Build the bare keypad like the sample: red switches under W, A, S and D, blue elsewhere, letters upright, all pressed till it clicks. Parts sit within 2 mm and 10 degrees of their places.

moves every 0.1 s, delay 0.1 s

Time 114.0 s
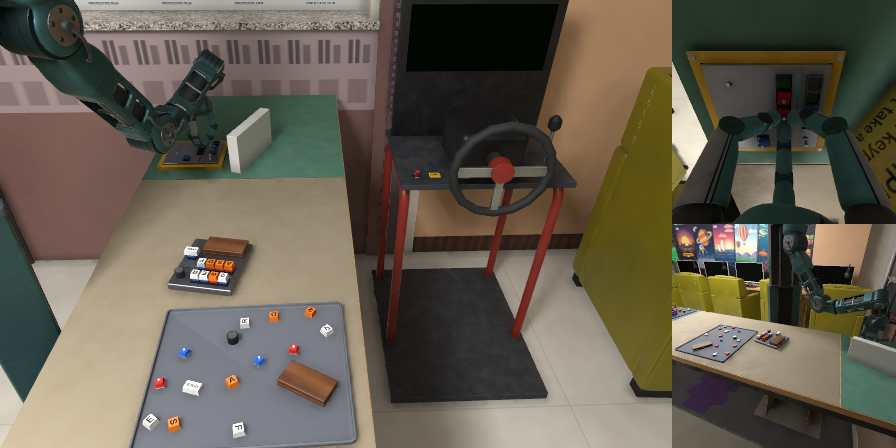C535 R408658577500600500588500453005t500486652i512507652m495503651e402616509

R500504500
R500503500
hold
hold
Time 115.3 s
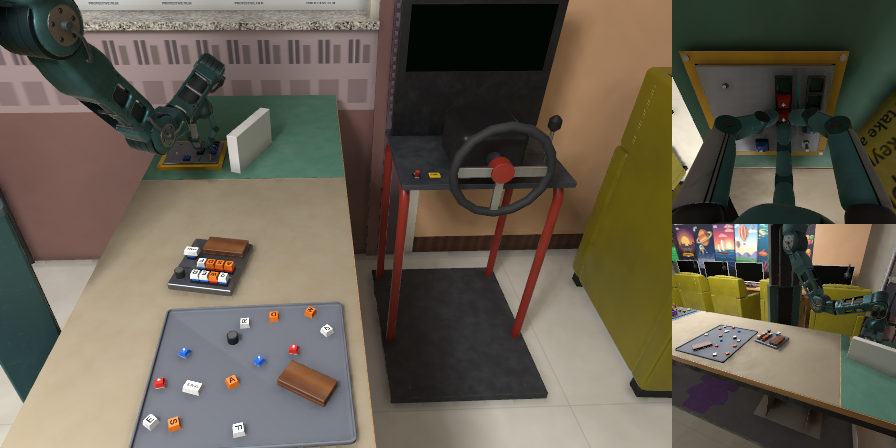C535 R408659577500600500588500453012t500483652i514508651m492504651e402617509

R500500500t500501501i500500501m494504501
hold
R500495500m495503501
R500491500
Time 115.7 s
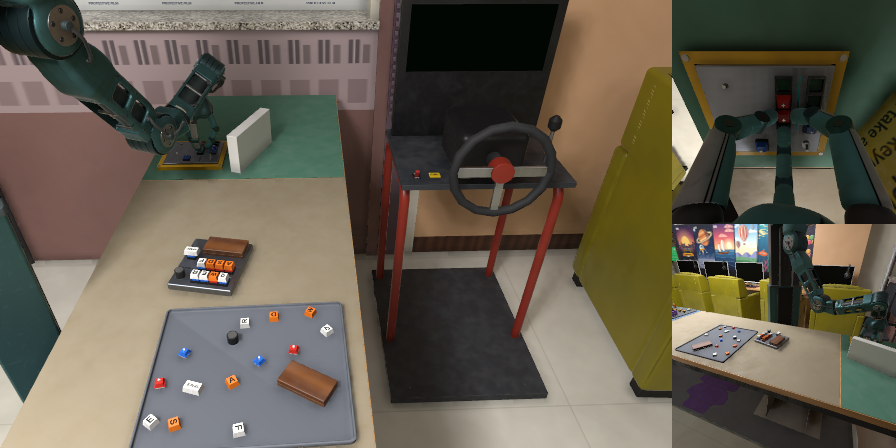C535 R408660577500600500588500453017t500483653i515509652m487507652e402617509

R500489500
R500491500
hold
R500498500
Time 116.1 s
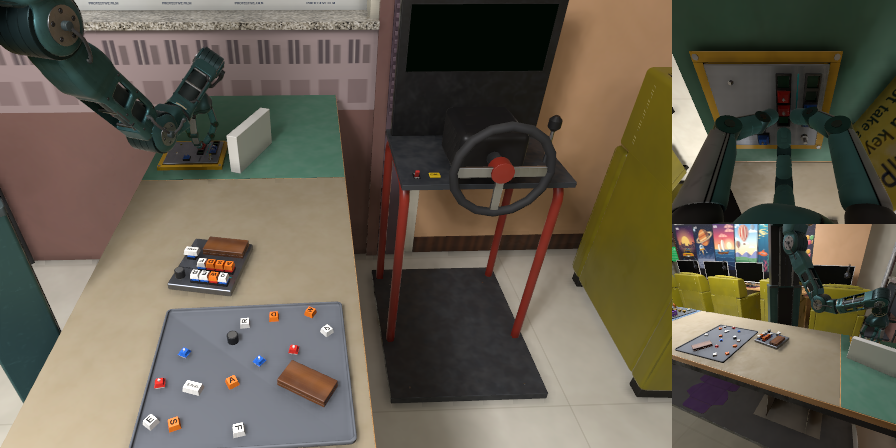C535 R408656577500600500588500453018t500483653i515509652m485508653e402616509

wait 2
R499500503t500506500i496498500m505497500
R499501505
R499501505t500506500i496498500
R500501502t500506500i496497500m505497500
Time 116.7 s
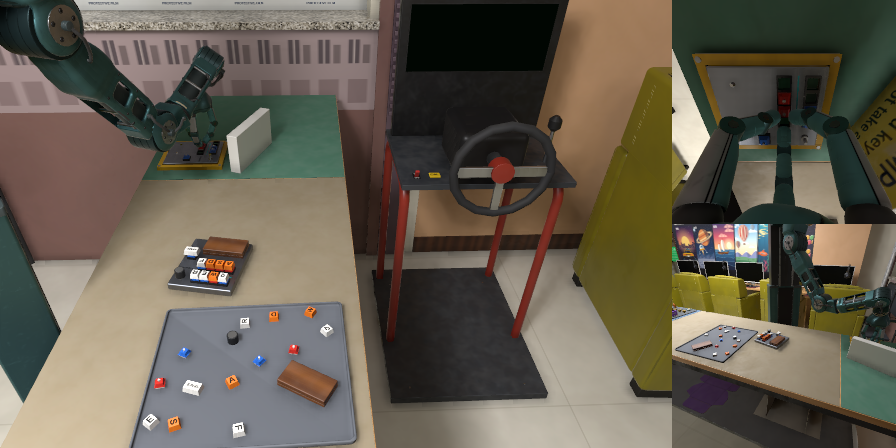C535 R408655578500600500588500453011t500487653i513507653m488507653e402615510

Rt500506500i496497500m505497500
R501501500t500505500i495497500m505497500
R501505500i495497500m505497499
R500508500t500503498i498499499m503498498
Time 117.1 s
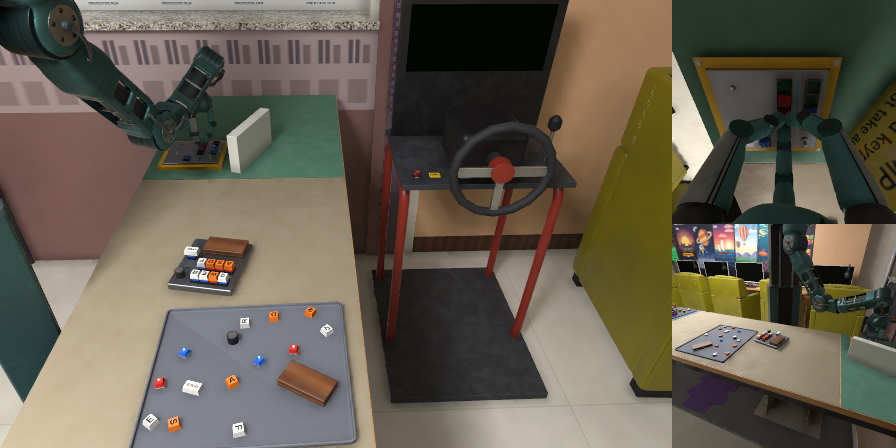C535 R408656579500600500588500453001t500493654i509505653m492505654e403615511

R500509499t500506497i494497497m507496496
R500508499500499499500t500509495i491495494m510494494
R500508500t500509496i491495495
R500509500499500500500
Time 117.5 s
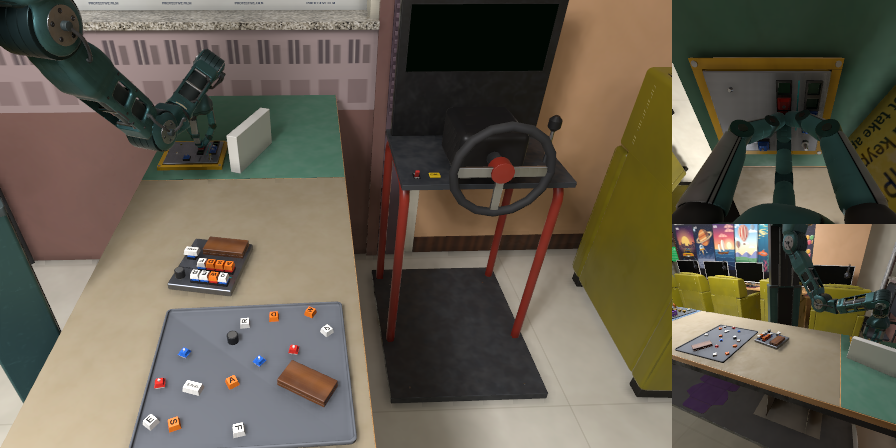C535 R408657579500600501589500454000t500494653i508505653m493504653e402615510

Ri490494494
R501507500t500510496i489494494m511493494
R500501500t500511495i488493493m513493493
R500494500t500512494i487492492m514492492
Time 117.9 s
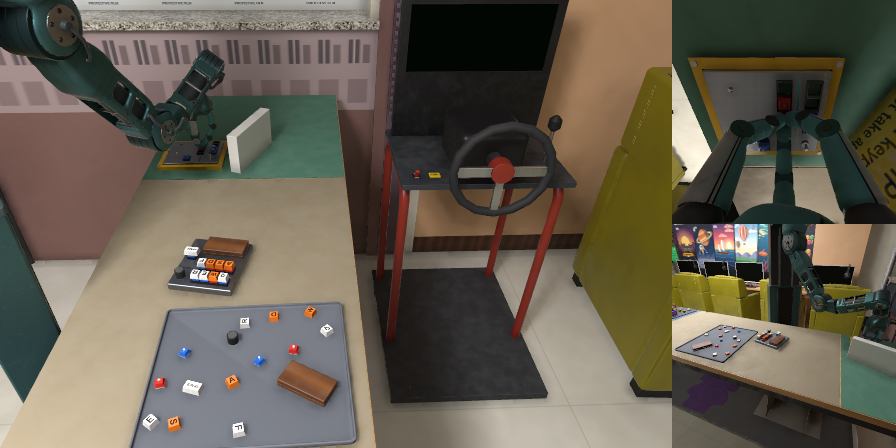C535 R408658579500600501589500454000t500494653i508505653m493504653e402615510

R501490500t500509495i490494494m511494494
R501489500t500507496i491495495m508495495
R500493499t500506496i492495495
Rt500508496i490494495m510494494
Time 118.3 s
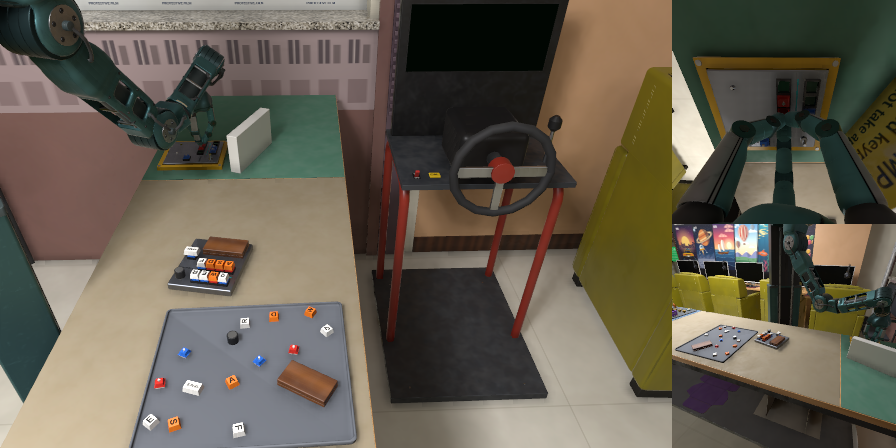C535 R408655579500600500589500454000t500494653i508504653m494503653e403615511

Rt500510494i488493493m512493492
Rt500511494i487493492m514492491
R500499498
R499493487501500500500t500506496i493496495m508495494
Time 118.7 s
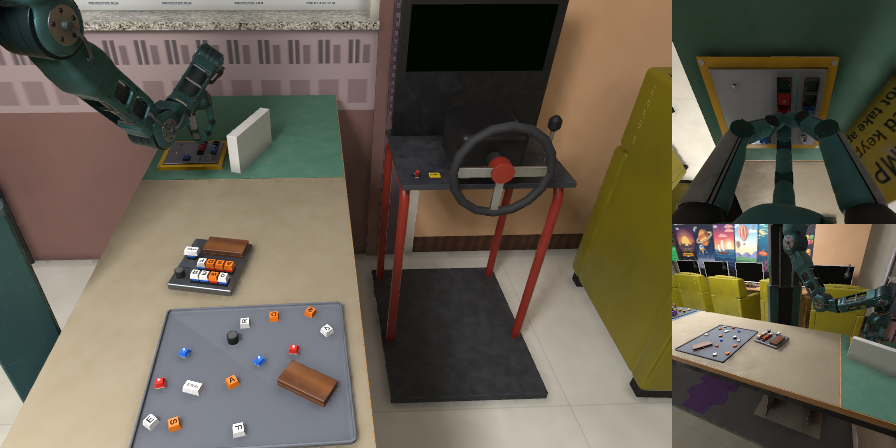C535 R408654579500600500589500454000t500494653i507504653m494504653e403615511

R499488474502501499500t500494498i503502498m497502497
R500488457504503498500t500487499i510506500m489506499
R504491445506505498500t500487500i510506500m489507500
R513495436508508496500
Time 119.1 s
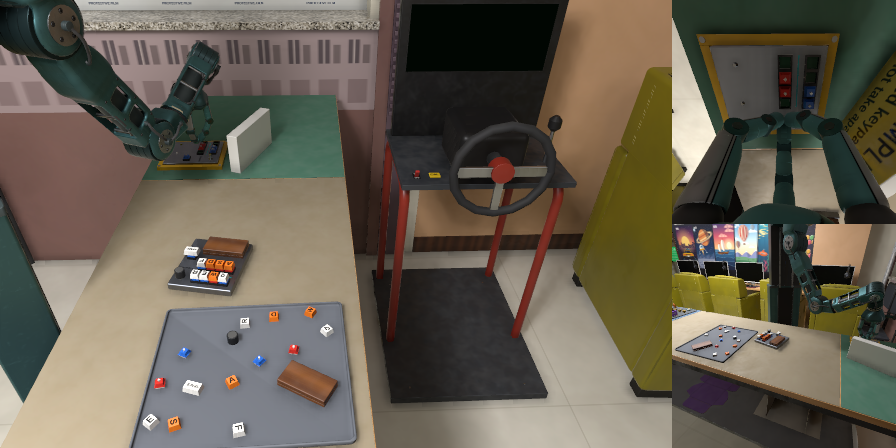C535 R408650570501600503588500452005t500488652i509505651m491505651e401620503

R521498435509511495500
R526500435508514495500
R529500436505517496500t500501500m501500500
R531500437502519497500t500501500
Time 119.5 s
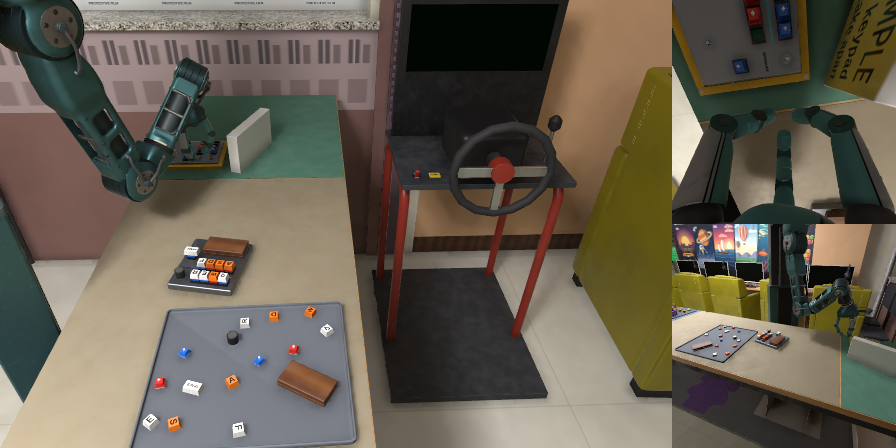C535 R415649544509598515580502440024t500480652i517510652m482510652e396630479

R533500438500522497500
R534501439500524498500
R534501439500527498500
R533501438499529498500
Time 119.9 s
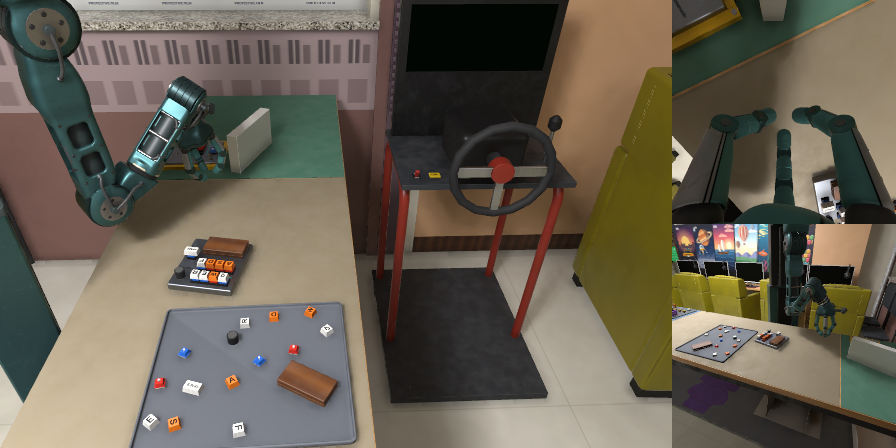C535 R428648519516598515559502420023t500480652i517510652m483510652e387633464

R533501438498531499500
R532501437498532500500
R530501437499534500500
R528501436499535501500
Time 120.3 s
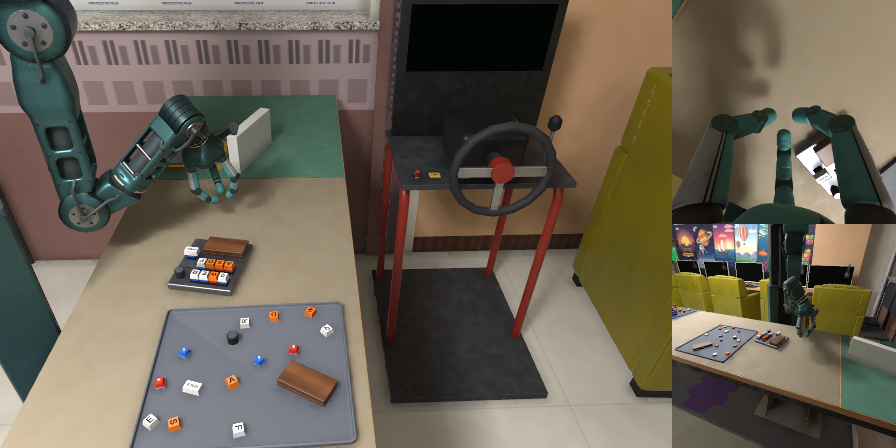C535 R440649493521597507522502402023t500481652i517510652m483510652e381633461

R527500435499535502500
R527500434500535502500
R527501434501534503500
R527501433501532503500
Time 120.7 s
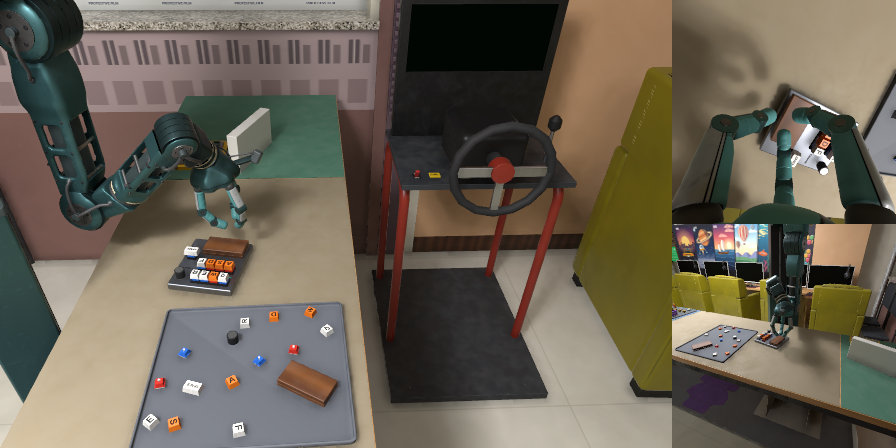C535 R451649467520598498474503403023t500481652i517510652m483510652e384633462

R526501433501530504500
R525501433502528504500
R525501432502526504500
R523501431503524505500
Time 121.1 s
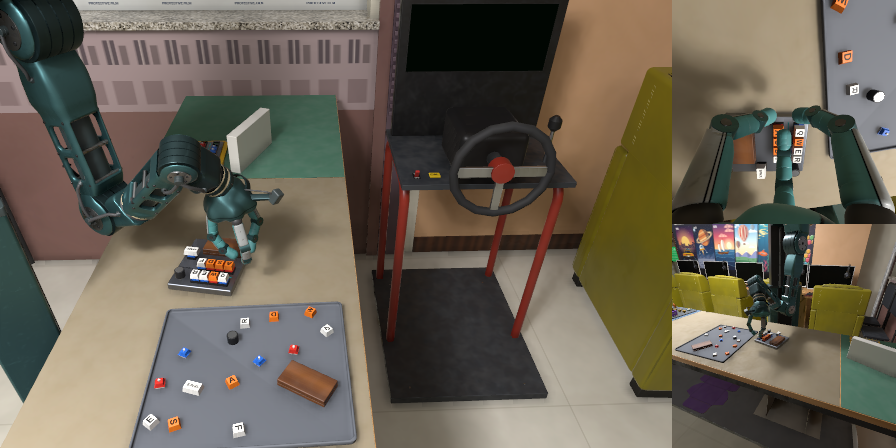C535 R460649440512599495437503423023t500481652i517510652m483510652e396632456

R520501431504522506500
R517503431504520505500
R515505434503518504500
R511507445501514503500
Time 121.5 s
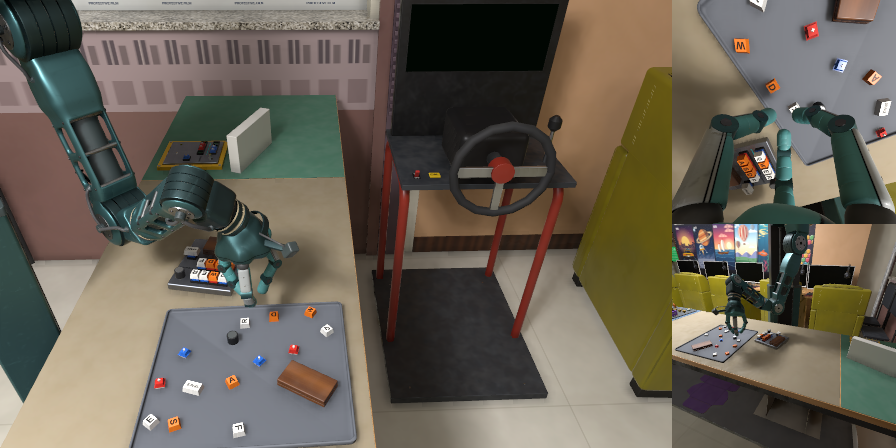C535 R468650413503600498416502446023t500481652i517510652m483510652e408627441

R508509459500509502500
R505512472500506500500
R503514480500504500500
R501512489499502500500
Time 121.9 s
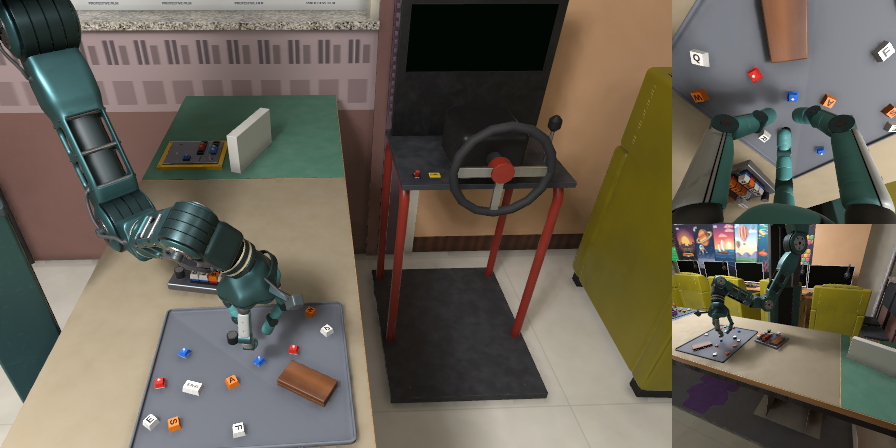C535 R471654395500600501409500459023t500481652i517510652m483510652e413622431

R501508496499501500500
R500505500
R500503501
hold
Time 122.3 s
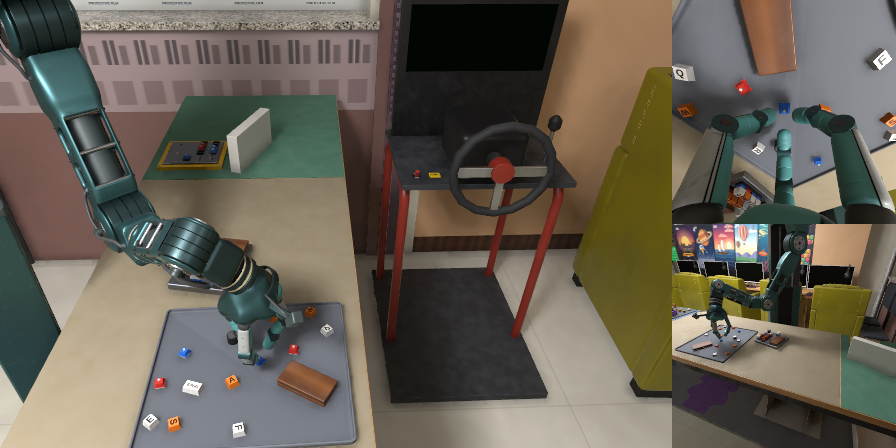C535 R471657392500600500408500461023t500481652i517510652m483510652e413622431

R500501500
hold
hold
hold
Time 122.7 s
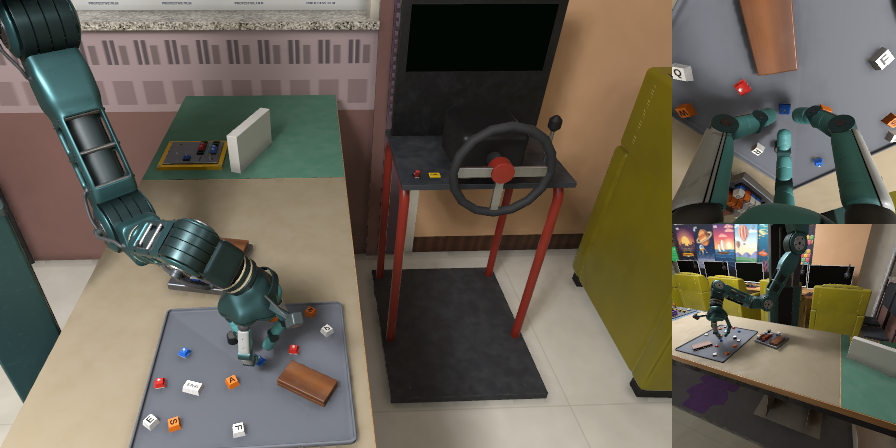C535 R471658392500600500408500461023t500481652i517510652m483510652e413622431

R500505500500503500500
R499511500500506500500
R499512500500505500500
R500509500
R500506500
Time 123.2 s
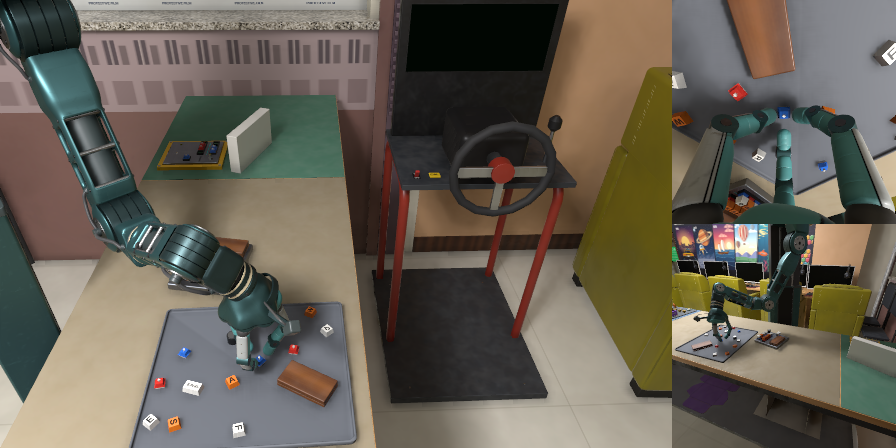C535 R471661392500600500406500466023t500481652i517510652m483510652e412623432

R500504500
R500502500
hold
hold
